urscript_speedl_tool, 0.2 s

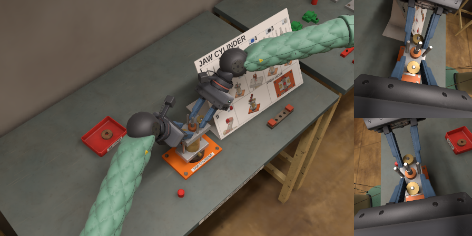R 45 1036 790, -52 70 -48, -68 1 74, 35. L 3 1037 751, 52 71 47, 67 0 -74, 35. Base. Camera 2060, -1 79 61, 100 2 0

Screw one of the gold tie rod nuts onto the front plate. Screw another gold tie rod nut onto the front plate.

speedl(in_tool([0.005, -0.001, 0.004, 0.00, 0.00, 0.00]), a=5) # right
rq_move(176) # right
speedl(in_tool([-0.061, 0.025, -0.056, 0.00, 0.00, 0.00]), a=5) # left
rq_move(176) # left
set_base([0.000, 0.000, 0.00])
